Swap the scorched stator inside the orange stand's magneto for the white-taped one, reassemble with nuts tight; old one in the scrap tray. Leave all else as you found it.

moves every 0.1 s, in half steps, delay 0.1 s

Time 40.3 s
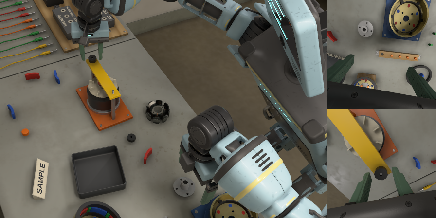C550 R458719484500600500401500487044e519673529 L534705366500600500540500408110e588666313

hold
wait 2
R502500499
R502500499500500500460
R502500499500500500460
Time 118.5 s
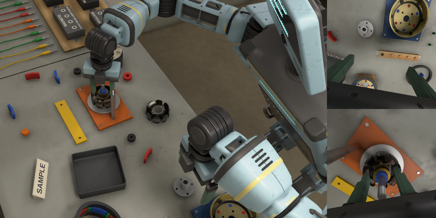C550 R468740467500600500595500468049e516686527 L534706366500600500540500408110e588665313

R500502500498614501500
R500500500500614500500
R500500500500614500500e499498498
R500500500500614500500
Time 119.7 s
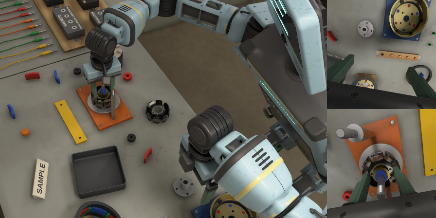C550 R468741467500600500403500475049e516686527 L534705366500600500540500408110e588665313

R500500500500554500460e500496500
R500502500500526500460
R500500500498508501460
R500500500500502500466
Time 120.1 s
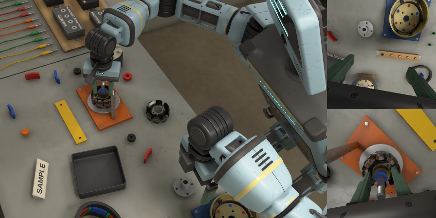C550 R468741467500600500401500511031e516686527 L534706366500600500540500408110e588665313

R498500501500496500500
R500500500500460500500
R498500501500416500500
R500500500500394500500e500496500
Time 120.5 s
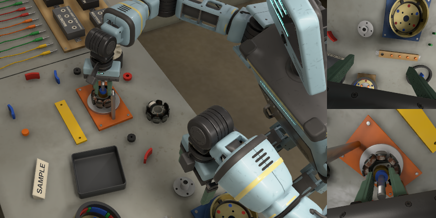C550 R468741467500600500400500490031e516686527 L534705366500600500540500408110e588665313

R500500500500388500500
R500500500500386500500
R500500500502386499500
R500500500502384499500e499496498
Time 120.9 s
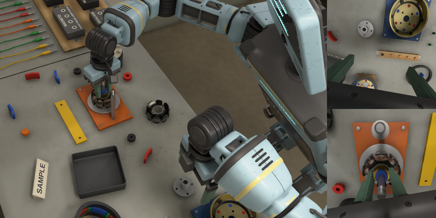C550 R468740467500600500441500419031e516686527 L534706366500600500540500408110e588665313

R500500500502386499500
R500500500502386499500
R498500501502386499500
R498500501502388499500e498498497
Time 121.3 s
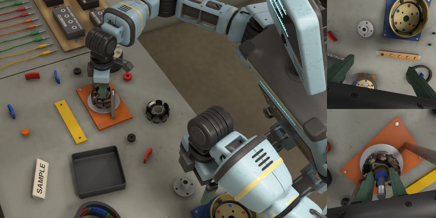C550 R468740467500600499523499403031e516687527 L534706366500600500540500408110e588665313

R498500501502386499500
R500500500502384499500e498498497
R500500500502386499500
R498500501500388500500e499496498
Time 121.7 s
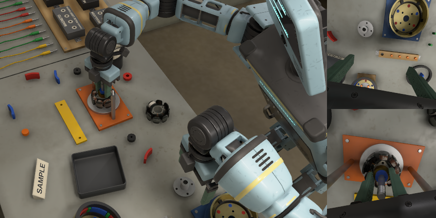C550 R468740467500600500589500454031e516686527 L534706366500600500540500408110e588665313

R498500501500386500500
R498500501501386502500
R498500501501386502500e500498500
R498500501502386499500
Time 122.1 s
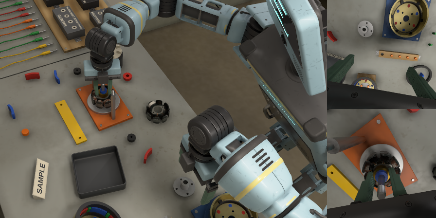C550 R468740467500600500593500536031e516686527 L534706366500600500540500408110e588665313

R498500501500386500500
R498500501500386500500
R498500501501386502500e500496500
R498500501501388502500
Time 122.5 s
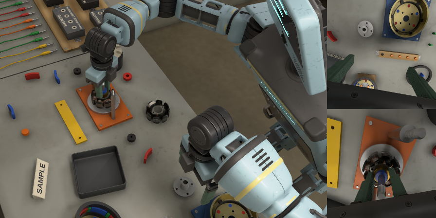C550 R468740467500600500534500594031e516686527 L534706366500600500540500408110e588665313

R498500501502386499500
R498500501500386500500e500500500
R498500501501406502500
R498500501501440502518
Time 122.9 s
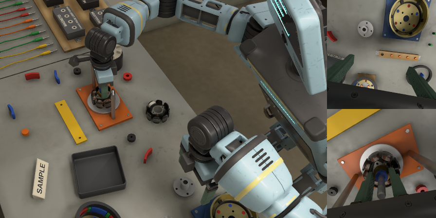C550 R468740467500600500453500588031e516686527 L534705366500600500540500408110e588665313

R498500501500470500500
R500500500500488500500
hold
hold
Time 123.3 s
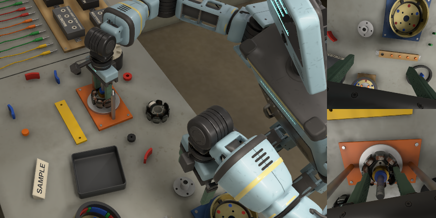C550 R468740468500600500436500576049e516686527 L534706366500600500540500408110e588665313

hold
hold
R502500499500508500500
R502500499500546500500
R500500500500588500500e500496500
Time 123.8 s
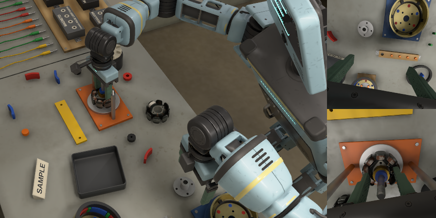C550 R468740467500600500447500585049e516687527 L534706366500600500540500408110e588665313

R500500500500610500500
R500500500500614500500
R500500500500612500500e500496500
R500500500501612502500
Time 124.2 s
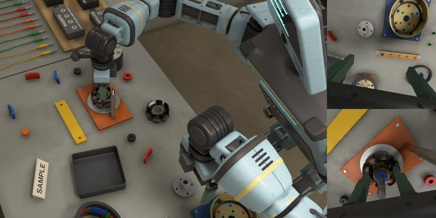C550 R468740467500600500517500598049e516686527 L534706366500600500540500408110e588665313

R500500500501614502500
R500500500500612500500e499498498
R500500500500612500500
R499500498498612501500
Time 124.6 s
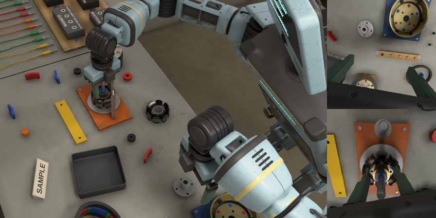C550 R468740467500600500590500543049e516686527 L534706366500600500540500408110e588665313

R500500500498614501500e501498502
R500500500500614500500
R500500500500612500500
R500500500500612500500e500500500
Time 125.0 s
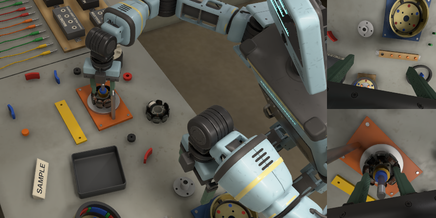C550 R468740467500600500592500460049e516686527 L534706366500600500540500408110e588665313

R500500500500614500500
R500500500500612500500
R500500500498612501500e502496503
R500500500498614501500
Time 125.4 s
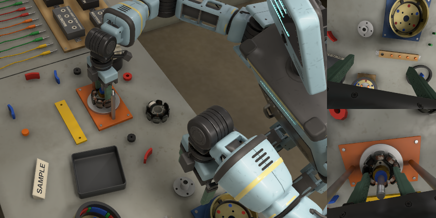C550 R468740467500600500530500405049e516686527 L534705366500600500540500408110e588665313

R500500500500612500500
R500500500500614500500e500498500
R500500500500614500500
R500500500500606500500
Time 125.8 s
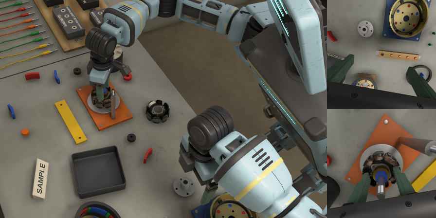C550 R468740467500600500448500414049e516686527 L534706366500600500540500408110e588665313

R500500500500578500500
R500500500500548500460
R500500500500522500460
R500500500500506500460
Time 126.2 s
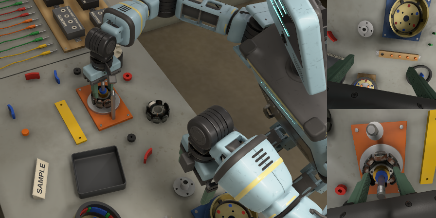C550 R468740467500600500419500442035e516686527 L534705366500600500540500408110e588665313

R500500500500500500469
R500500500500492500500
R500500500500452500500e500492500
R500500500500410500500
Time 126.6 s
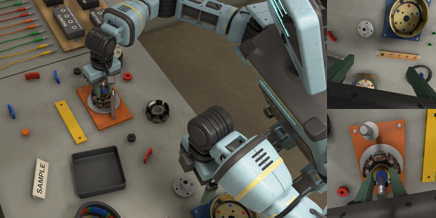C550 R468740467500600500427500431031e516686527 L534706366500600500540500408110e588665313

R500500500500390500500
R500500500500386500500
R500500500500386500500e500496500
R500500500500388500500
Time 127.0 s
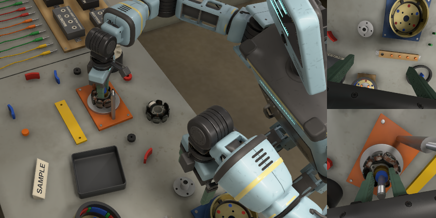C550 R468740467500600500493500400031e516686527 L534706366500600500540500408110e588665313

R500500500500386500500
R500500500502386499500
R500500500502386499500e499496498
R500500500502386499500
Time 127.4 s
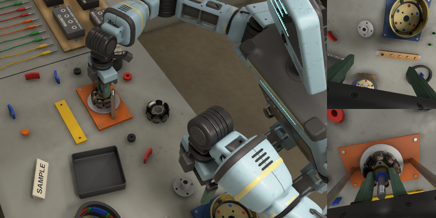C550 R468740467500600500570500429031e516686527 L534706366500600500540500408110e588665313

R500500500502386499500
R500500500502386499500e498498497
R500500500502386499500
R500500500502386499500
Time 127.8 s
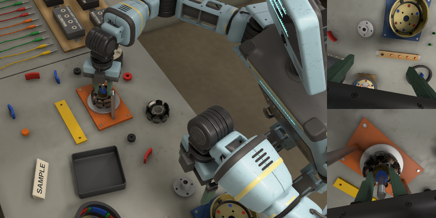C550 R468740467500600500600500507031e516686527 L534706366500600500540500408110e588665313

R500500500502386499500e498498497
R500500500502386499500
R500500500502386499500
R500500500502386499500
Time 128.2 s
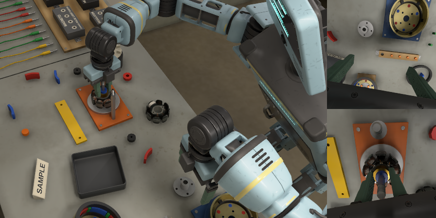C550 R468740467500600499561501579031e516686527 L534706366500600500540500408110e588665313

R500500500502386499500e498496497
R500498500502386499500
R500496500502390499500
R500492500503418501500
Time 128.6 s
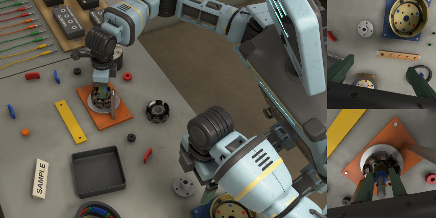C550 R468740467500600499480501598031e516686527 L534706366500600500540500408110e588665313

R502492499501450502500
R500496500500476500500e500494500
hold
hold
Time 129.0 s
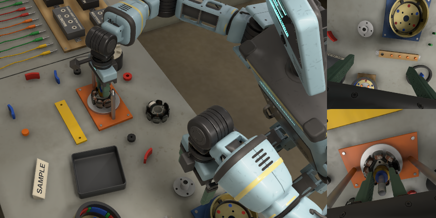C550 R468739467500600500449500586031e516686527 L534705366500600500540500408110e588665313

R500500500500500500500
hold
R500498500
R500486500
R500470500
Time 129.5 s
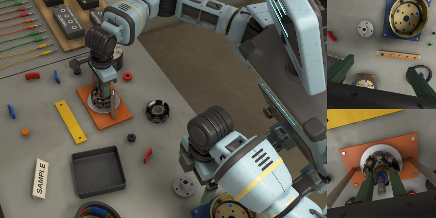C550 R468738467500600500449500586031e516685527 L534706366500600500540500408110e588665313

R500452500
R500438500
R502432499
R502432499e499468494
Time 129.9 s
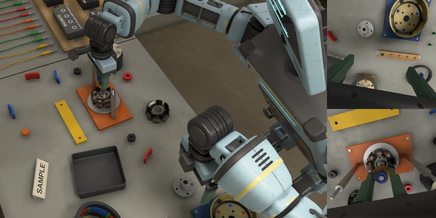C550 R468725467500600500449500586031e516681526 L534706366500600500540500408110e588665313

R503438501
R508448505
R525482515
R546516526
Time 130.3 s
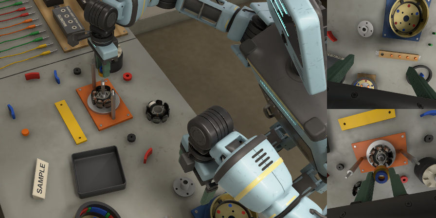C550 R471716469500600500449500586031e517677527 L534706366500600500540500408110e588665313

R562550538
R571570542
R571584542
R569588538e547524560
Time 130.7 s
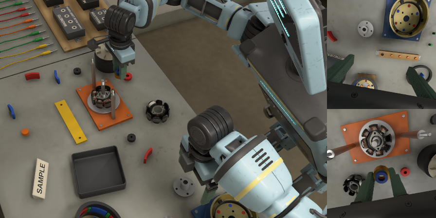C550 R485730477499600500449500586031e525684541 L534706366500600500540500408110e588665313

R563590535
R552586529
R538576521
R523558512
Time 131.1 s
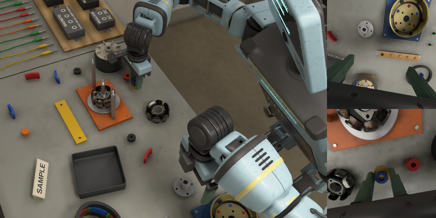C550 R497748483500600500449499586031e533688550 L534706366500600500540500408110e588665313

R509536504
R503522501
R500512500
hold
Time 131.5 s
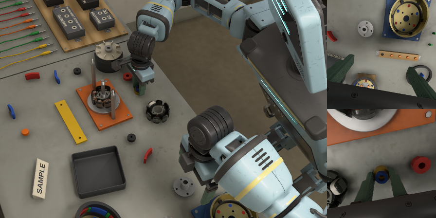C550 R498754484500600500449500586031e534690551 L534705366500600500540500408110e588664313

hold
hold
R500500500
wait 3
R500500500500500500518
hold
hold
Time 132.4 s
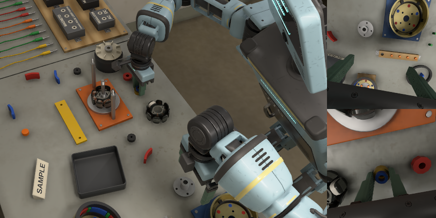C550 R498754484500600500449500586038e534690551 L534706366500600500540500408110e588664313

hold
R500496500500504500500
R497484499500512500500
R497464499500526500500
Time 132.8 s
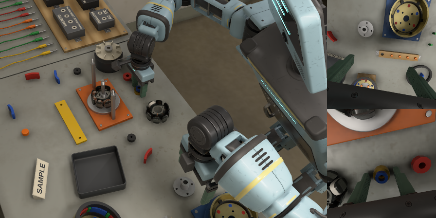C550 R498752484500600500453500588049e534689551 L534706366500600500540500408110e588664313

R493442497500548500500
R486422492500568500540
R471404482500586500540
R457396474500598500539e465470465
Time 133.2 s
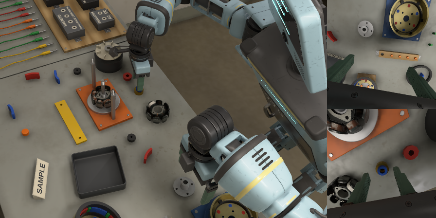C550 R496739483500600500490500600063e532686548 L534705366500600500540500408110e588664313

R445396470500604500500e459466455
R435408464500604500500e452464442
R427426460500600500500
R428458457501592502500
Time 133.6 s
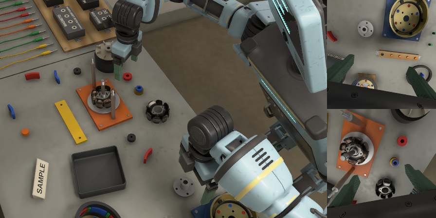C550 R481716475500600500569500572095e522679536 L534706366500600500540500408110e588665313

R435508462501586502500
R448556471500584500500
R464594482498592501500e489528481
R480610491499592503500e494534494
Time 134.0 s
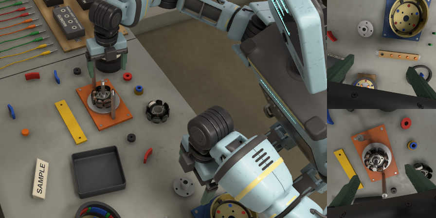C550 R470722468501600500597499523095e516681527 L534706366500600500540500408110e588664313

R493602497501574502500e497534499
R500584500500552500500e502534503
R499550498498524501500e500518500
R501536502
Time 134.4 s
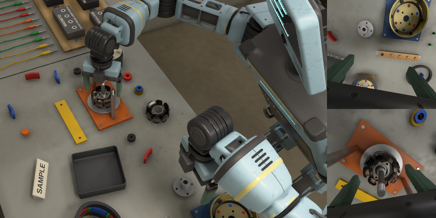C550 R468742467500600500597500474095e516687527 L534705366500600500540500408110e588664313

R501518502500500500500
hold
hold
R499500498
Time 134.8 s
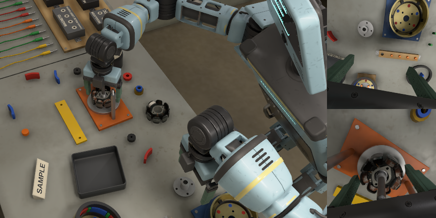C550 R468745467500600500596500473095e516688527 L534705366500600500540500408110e588665313

R499500498500500500472
hold
hold
hold
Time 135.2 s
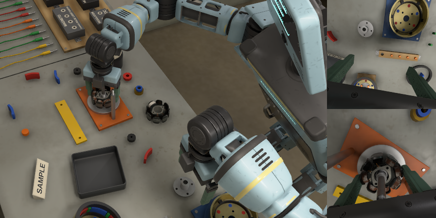C550 R468745467500600500596500473082e516688527 L534706366500600500540500408110e588665313

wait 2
R500484500
R500466500
R499444498
R500430500
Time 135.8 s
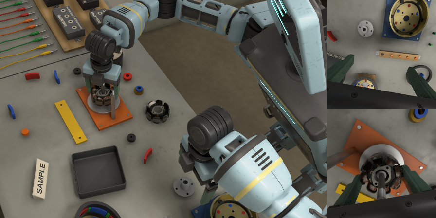C550 R468739467500600500596500473082e516687527 L534706366500600500540500408110e588665313

R500422500
R500424500
R499426498501500502500e498468492
R501426497e500466493
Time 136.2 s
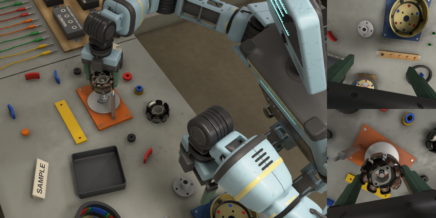C550 R468723467500600500596500473082e516681526 L534706366500600500540500408110e588665313

R501422495500502500500e496468489
R501424486500504500500e493468476
R501440455502506499500e484474454
R503458419500508500500e479474433
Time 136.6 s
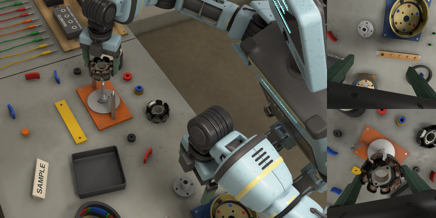C550 R468708463500600500596500471082e514674520 L534706366500600500540500408110e588664313

R506488392500510500500e476482417
R506514380500510500500e478494408
R506532378500510500500
R507540382499512503500
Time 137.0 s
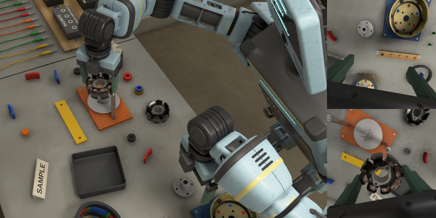C550 R469710438501600501593499463082e509672500 L534706366500600500540500408110e588665313

R504548386499512503500
R505558388498510501500
R506564392498510501500e504524405
R504568397500510500500e512526400
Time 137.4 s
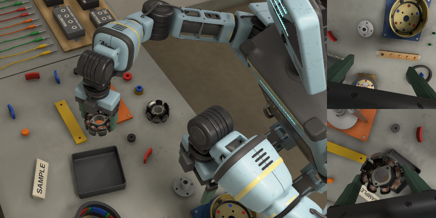C550 R470722413500600500590500456082e509677479 L534706366500600500540500408110e588665313

R502574410500510500500e518530408
R505574430498510501500
R502558460
R500538484
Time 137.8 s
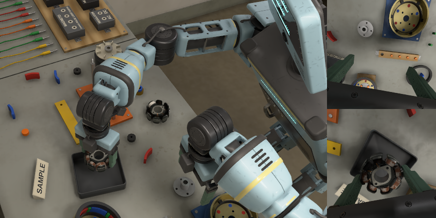C550 R471737398500600500587500450082e512684463 L534706366500600500540500408110e588664313

R498520497500502500500
hold
R500498500
hold
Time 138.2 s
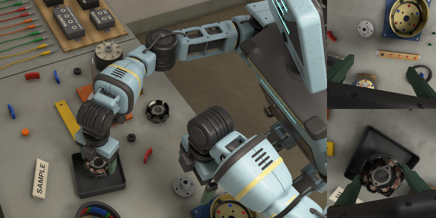C550 R471740397500600500586500449082e512686462 L534706366500600500540500408110e588664313

Re496508505 Le497508499
R498506501
R499518503
R498528501
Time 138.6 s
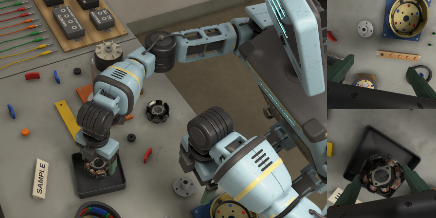C550 R471742397500600500586500449082e512688462 L534705366500600500540500408110e588665313

R501542502
R500536500
R500524500
R500514500
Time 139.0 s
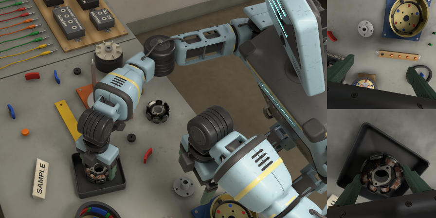C550 R470749398500600500586500449082e512692462 L534706366500600500540500408110e588665313

R500510500
hold
hold
R500504500500500500513
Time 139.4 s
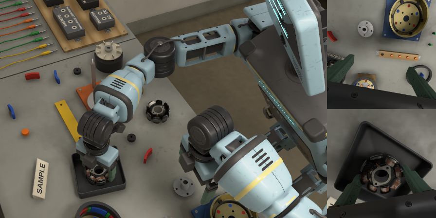C550 R470751398500600500586500449082e512693462 L534706366500600500540500408110e588665313

hold
hold
hold
R500498500
R500486500
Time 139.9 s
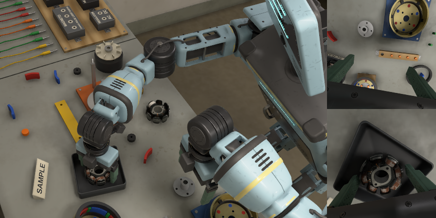C550 R470751398500600500586500449095e512693462 L534706366500600500540500408110e588665313

R500470500
R502460503501494502500
R509456511501484502500e493472523
R526462536500464500500e482476560
